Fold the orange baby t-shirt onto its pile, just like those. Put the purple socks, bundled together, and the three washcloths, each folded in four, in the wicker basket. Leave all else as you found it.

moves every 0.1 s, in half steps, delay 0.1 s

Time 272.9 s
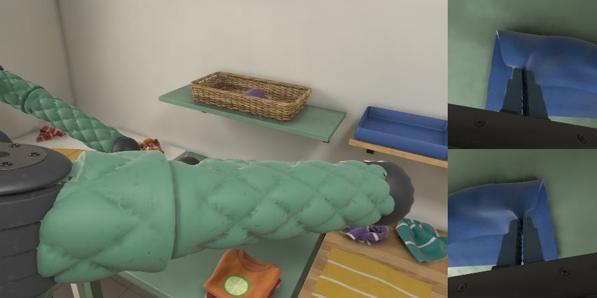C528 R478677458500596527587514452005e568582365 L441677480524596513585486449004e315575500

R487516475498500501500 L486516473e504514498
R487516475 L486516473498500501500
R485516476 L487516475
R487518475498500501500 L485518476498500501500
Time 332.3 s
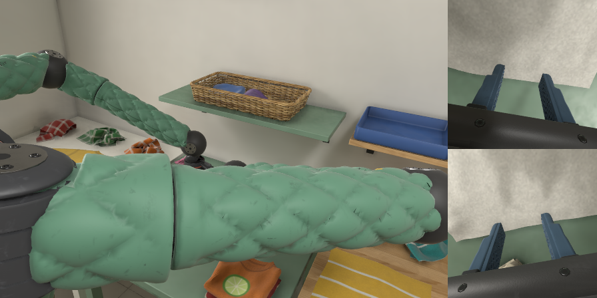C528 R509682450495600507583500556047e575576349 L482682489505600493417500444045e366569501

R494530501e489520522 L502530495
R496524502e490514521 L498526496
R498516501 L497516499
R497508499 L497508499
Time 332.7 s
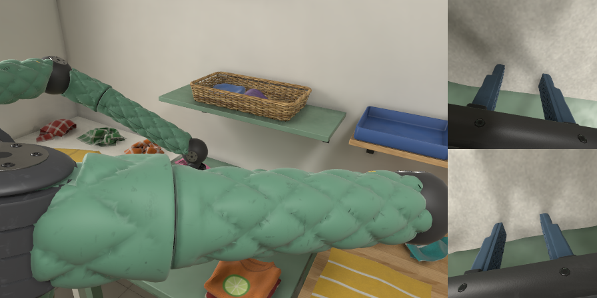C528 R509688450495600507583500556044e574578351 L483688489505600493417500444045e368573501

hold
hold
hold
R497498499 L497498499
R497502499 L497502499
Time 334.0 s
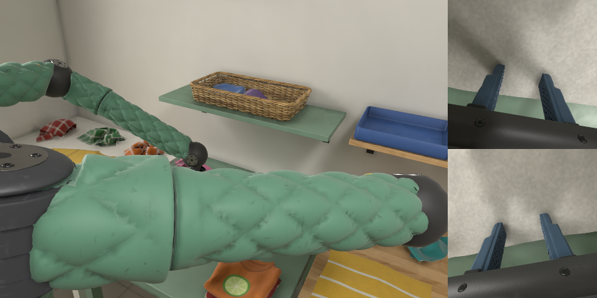C528 R509690450495600507583500556044e574579351 L483690489505600493417501444045e368575500

hold
hold
R497504499500500500490 L497504499500502500490
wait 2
R496502497 L496502497499500498497
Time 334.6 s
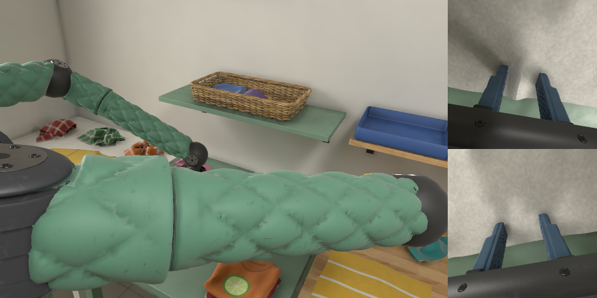C528 R509690450495600507583500556034e574580352 L483690489505600493417500444035e369575500

hold
L496502497500500500500
R497502499500500500490 L496502497500500500490
hold
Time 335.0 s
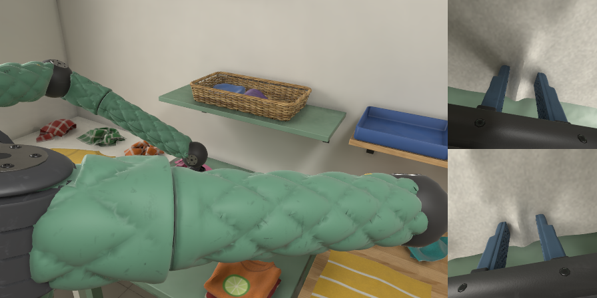C528 R509690450495600507583500556026e574579352 L483690489505600493417500444024e368575500

R496504497500500500497
hold
R499502498500500500490 L497502499500500500490
L497504499
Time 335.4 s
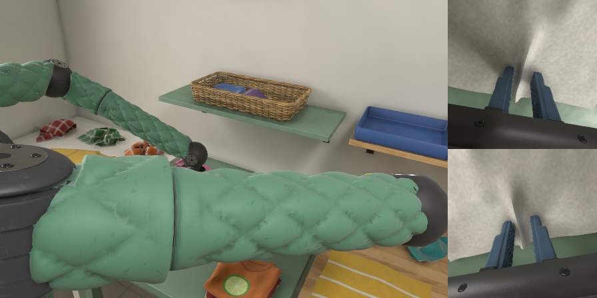C528 R509690451495600507583500556014e574580352 L483690489505600493417501444015e368575500

L497504499500500500497
R497504499
R497504499500500500494 L497502499500500500494
R498504496500500500494 L497502499500500500494
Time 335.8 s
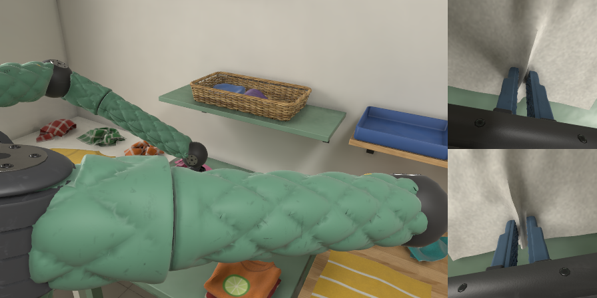C528 R509690451495600507583500556007e574580352 L483690489505600493417501444006e368575500

L496504497
R499504498
hold
L496502497500500500490
R499502498
hold
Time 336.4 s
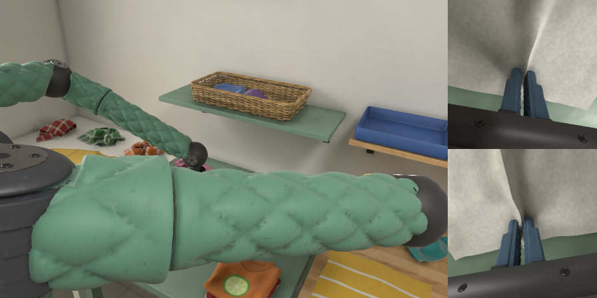C528 R509690451495600507583500556006e574580351 L483690489505600493417501444004e368575500

R499504498 L496504497
hold
hold
L496502497
hold
L497504499
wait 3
L496502497
hold
hold
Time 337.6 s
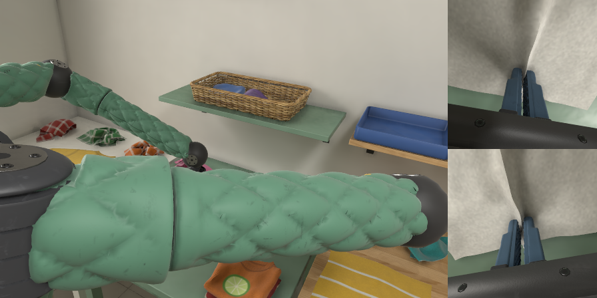C528 R509690451495600507583500556006e574580351 L483690489505600493417501444004e368575500

L496504497
hold
R499502498
hold
R499504498 L496502497
hold
hold
hold
L496504497
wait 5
L496502497
hold
hold
L496504497
R499502498
hold
R499504498
L496502497
hold
hold
L497504499
hold
hold
hold
L496502497
hold
hold
hold
R499496498 L496496497
R497488499 L495488498
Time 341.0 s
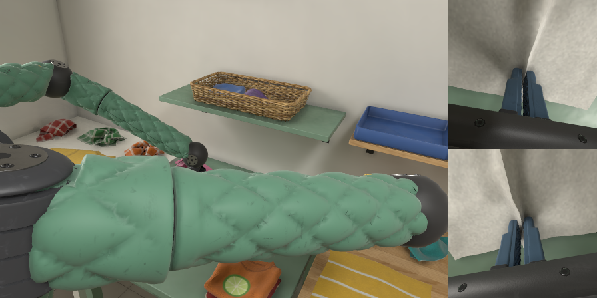C528 R509690451495600507583500556006e574580351 L483690489505600493417501444004e368575500

R497478499501498497490 L493478499499498498500
R496466502 L491466500501496497500
R493458504503496496500 L487458502503496496500
R492454506503494496500 L487456500503496496500
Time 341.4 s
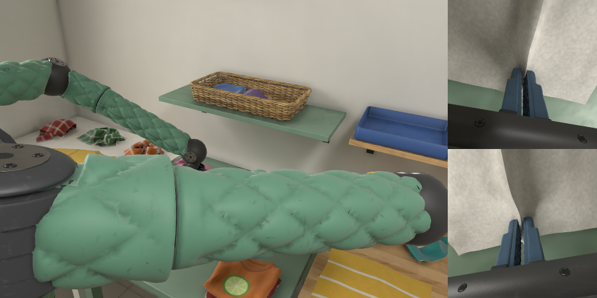C528 R509685451496600508582499557004e575577351 L482685489506600494418502442004e364572501

R496454509503494496500 L486456503501494497500e488480504
R495454512503494496500 L483454506503492496500
R494454514503492496500 L481454507503490496500
R491454518504488495500 L479454506503488496500
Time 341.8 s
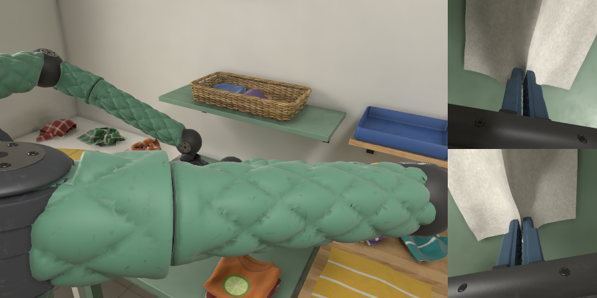C528 R508677453498600510580495560004e575573351 L479677490509599495421504439004e360566503

R491454522504488495500e496478522 L478454509504488495500
R490456525504486494500e494476528 L476456510506486495500
R490460525505486493500e490482532 L473460509506484495500
R490466528505484493500 L473466509505484493500
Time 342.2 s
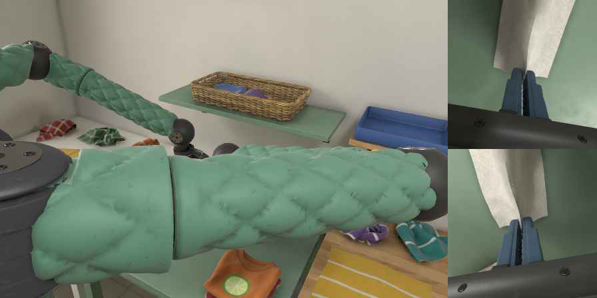C528 R507668457501599513574491567004e575568354 L475668492512599500427509433004e353561504

R489474531506484495500 L472476512505484493500
R488480533508484494500 L469480514508482494500e471492501
R485484537508482494500 L465484516508480494500e473494500
R482486539510480493500 L464486514508480494500e469496500
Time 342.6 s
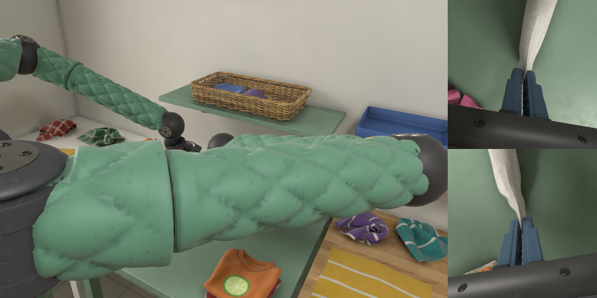C528 R504662465504598518564483575004e573564360 L469662495517598507438516424004e342556504

R482490539510482493500 L463492512508482494500
R484494535508484494500 L468494512509484495500
R487494527506486495500 L476492510507486496500
R489496517505490497500 L483496506505490497500
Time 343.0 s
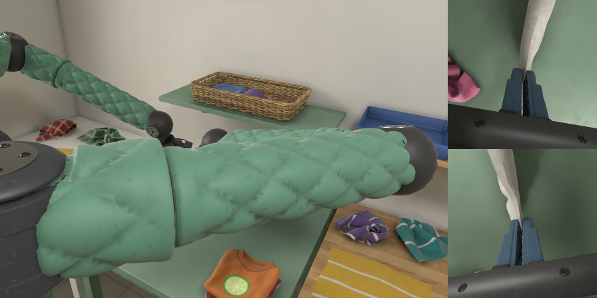C528 R501660473506597524553476582004e570564366 L462660498520597515449523417004e335556504

R496498506504496498500 L491498500504494498500
R500498500502498499500
L499496498
hold
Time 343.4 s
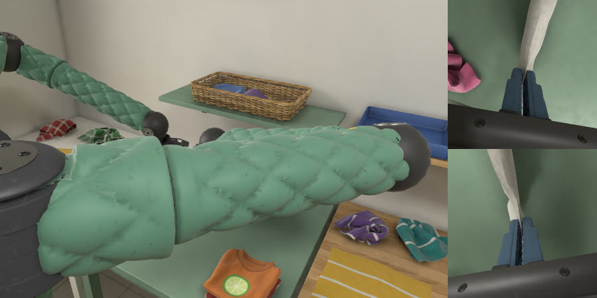C528 R500660475506596526550474583004e570564366 L460660499520596518452526416004e334556504

hold
hold
L499498498
hold
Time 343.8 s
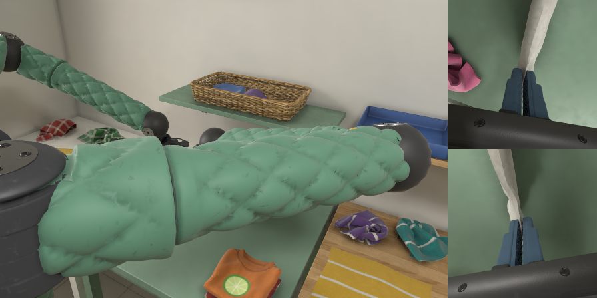C528 R500660475506596527550474583004e570564366 L460660499520596518452525416004e334556504

R500498496
hold
R499498498
hold
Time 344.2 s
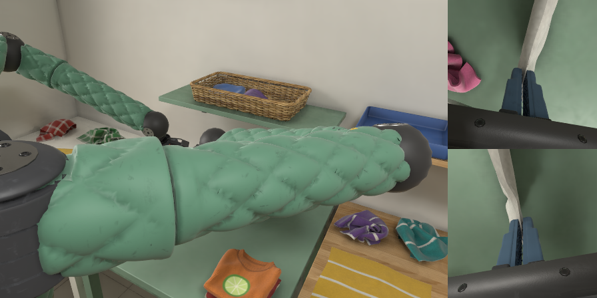C528 R500660475506596527550474583004e570564366 L460660499520596518452525416004e334556504

L499498498
hold
hold
hold
hold
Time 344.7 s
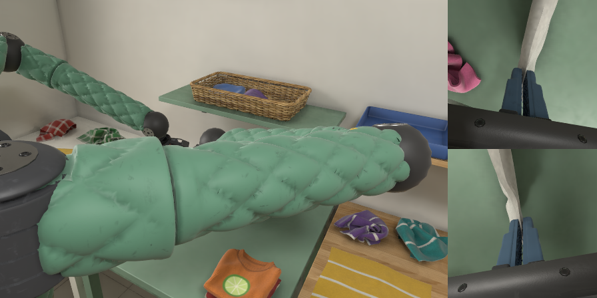C528 R500661475506596527550474583004e570565366 L460660499520596518452525416004e334556504

hold
hold
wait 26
R497500495504500498500 L497500495503500496500
R495504494509500495500 L496504493508500494500
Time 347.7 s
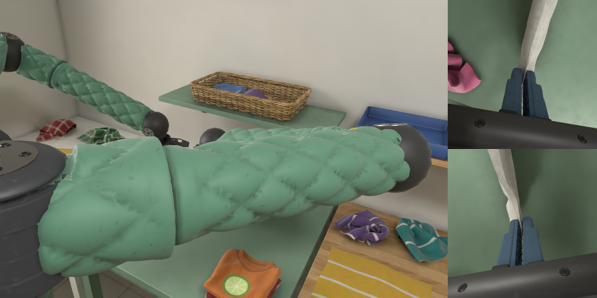C528 R500661475506596527550474583004e570565366 L460660499520596518452525416004e334556504

R493508490512500494500 L495510489514498493500
R492510488515500490500 L493512486516498492500
R492514484517500489500 L491516482515498490500
R488516481516500492500 L489516479515500490500
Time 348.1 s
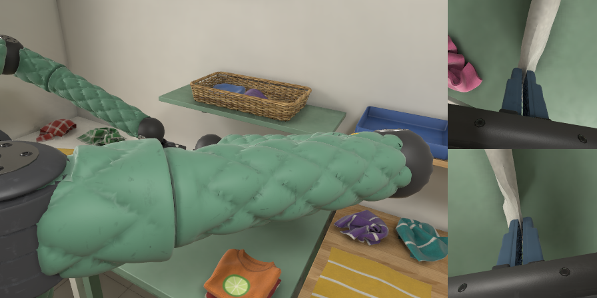C528 R499663473511593535548464580004e571568364 L459663497526593527455536419004e331560504

R487518480512500494500e497522499 L488518477514500493500e502524499
R486516478511500495500 L485518476511500495500e504524498
R485516476508500494500 L485516476508498494500e499524498
R485516474506500495500 L485514474506500495500
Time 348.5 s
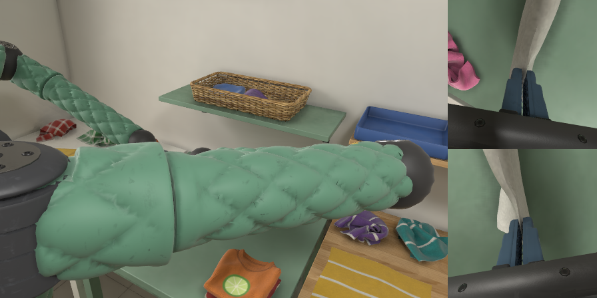C528 R497667469515589543547455576004e571572362 L457667492530589535457545422004e330565503

R485514474507502496500 L484514472507500496500
R484514472507500496500 L484514472507500496500
R484516472507500496500 L484514472505500497500
R484514472507500496500 L484514472505500497500
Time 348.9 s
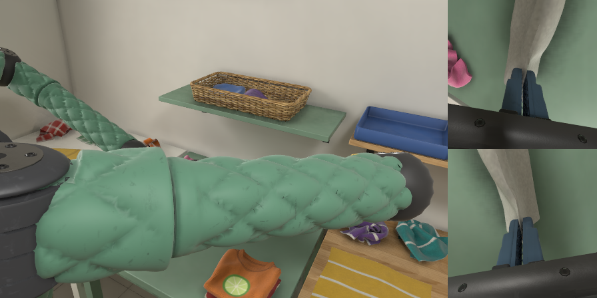C528 R493671464518586547545450574004e571577360 L453671487533586539458550424004e328569503

R484514472505500497500e496518500 L486516473505500497500
R486516473505500497500 L486516473507500496500
R485516476507500496500 L485516474507498496500
R485518474507500496500 L485518474507498496500
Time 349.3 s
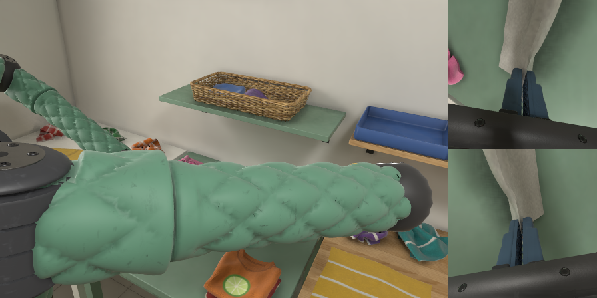C528 R491674459520584550545447572004e571580359 L451674482534584542459553426004e327573502

R485516474504500495500 L486516473505500497500
R486516473504502495500 L485518474505500497500
R485516474505500497500 L485516474504500495500e503520496
R485518474505500497500 L485518474504500495500
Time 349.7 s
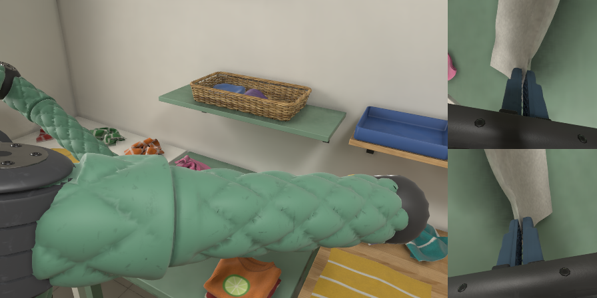C528 R487679453522582553543443569004e570586357 L447679476536582545461557428004e326580501

R485516474505500497500e494520501 L487514475505500497500
R485516474505500497500e495516503 L485516474
R487512480e495514503 L487512480504500498500
R490508485e496510502 L490508485
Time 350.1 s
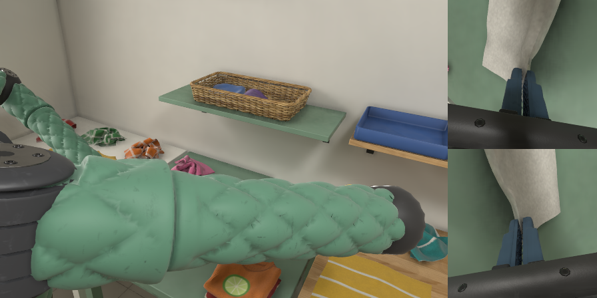C528 R485682448523579556542440568004e570589356 L445682471537580547462560429004e326583500

R487504488e492470538 L493504486
R489504488502500499500e486418582 L493504486
R481506489e470382621 L492506488502500499500
R470508490499498503500e440364650 L492506488
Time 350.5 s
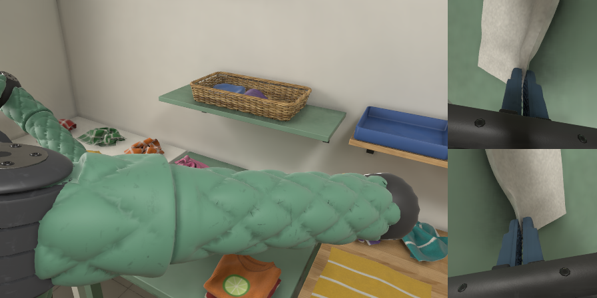C528 R482685445523578558542438567004e566576371 L443684468538579548462561430004e325586499

R481506489498500501500e416348660 L491504487
R509500487498504496500e403352644 L491502487
R517498485497504495500e435406585 L492502488
R506498486e472470532 L495502487
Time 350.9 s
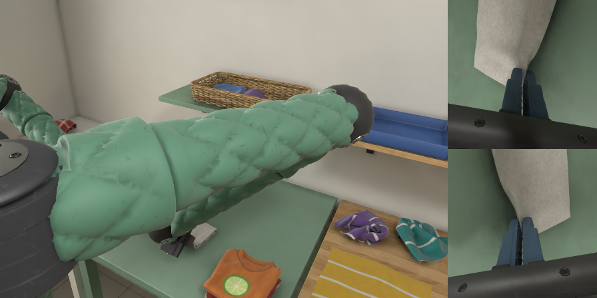C528 R480686443524578558542438566004e551550396 L441686466538579549463561430004e325588499

hold
hold
R499498498500500500500
hold
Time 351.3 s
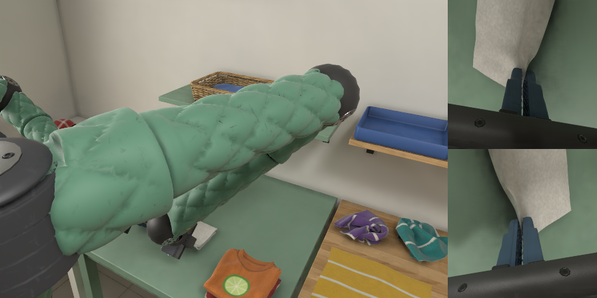C528 R481686442525579557542439567004e550549398 L441686465538579549463561430004e325588499

L497498499
R499498498
hold
hold
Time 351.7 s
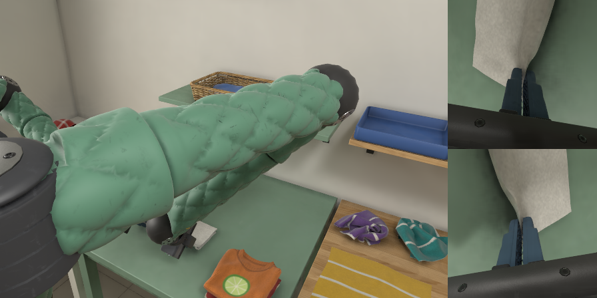C528 R480686442525579556542439567004e550549398 L441686465538579549463561430004e325588499

hold
hold
hold
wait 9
R501498497500500500518 L501498497502500499518
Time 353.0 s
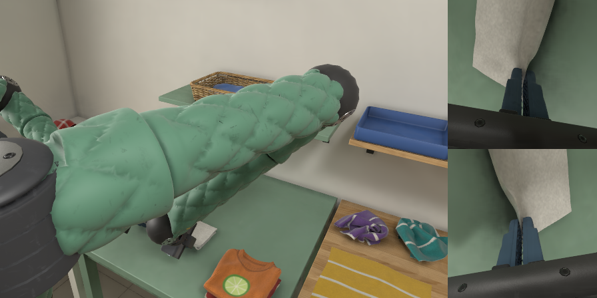C528 R480686442525579556542439567004e550549398 L441686465538579549463561430004e325588499

hold
L501498497500500500500
hold
L499496498
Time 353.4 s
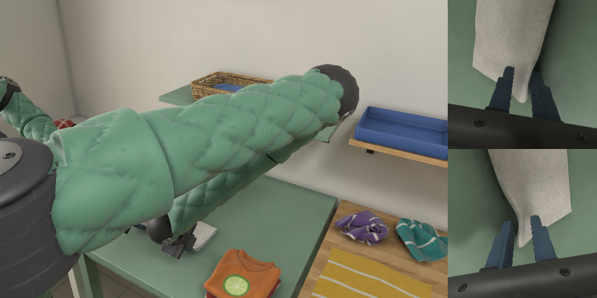C528 R481686442525579556542439567022e550549398 L441687465538578549463561430022e325588499

hold
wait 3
L501498497
L503498496
hold
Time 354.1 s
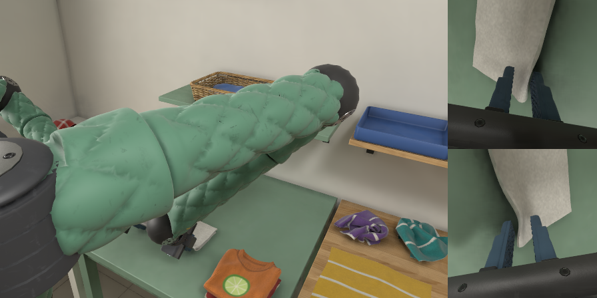C528 R481686442525579556542439567022e550549398 L441687465538578549463561430022e325588499

hold
hold
R498492492499500503500e513502486 L498490492498500501500
R497484486497498504500e522506473 L495482489496500502500
R497476481494498505500e534504458 L493474486494500505500
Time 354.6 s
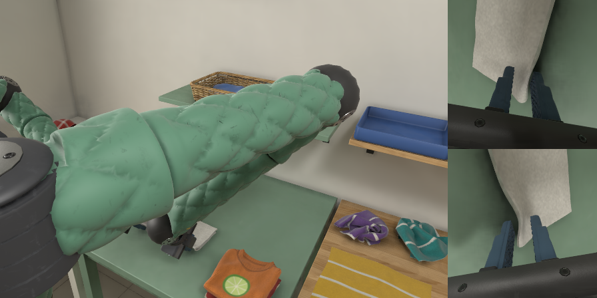C528 R480685441524580556543440568022e552550395 L441685464538579548462561430022e325587499

R495470482490498507505e540500450 L491468487492500506505
R495464489490502512500e539496449 L491462496488498506500
R496462497489508514510e538500447 L489460505483494506509
R498460505487514518500e535502446 L484460517479488504500
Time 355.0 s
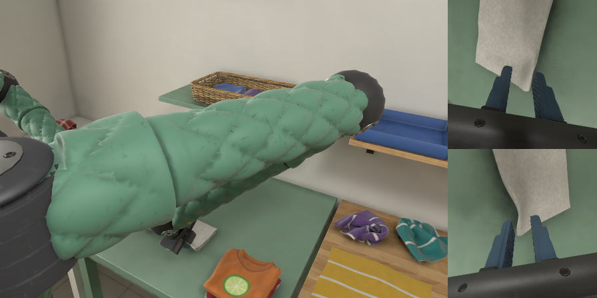C528 R479679439519584550547448571022e560549384 L439679463534584542461553425032e322580500

R498460510486520521515 L480460522477484503503
R495464512489526522500e534534444 L475462526474480502500
R494466514491530522504 L473464532476478501500
R498484510490530521500e524548459 L474474529480478501500
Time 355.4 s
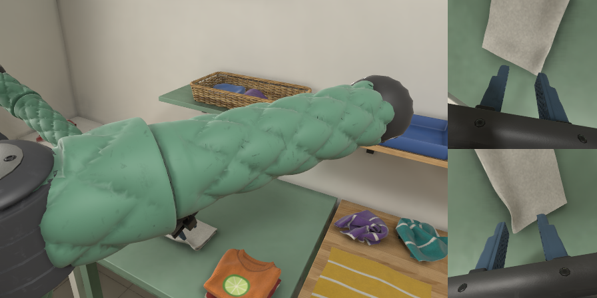C528 R479671441513591539565463566041e567553373 L434671468528591531470538413034e312572499

R496490513491528518504 L476476528483480502500
R493496513492528515500 L479480529485480501500
R490496516494528514504 L480480531485480501500
R488498515493528513500 L477484530487480502500
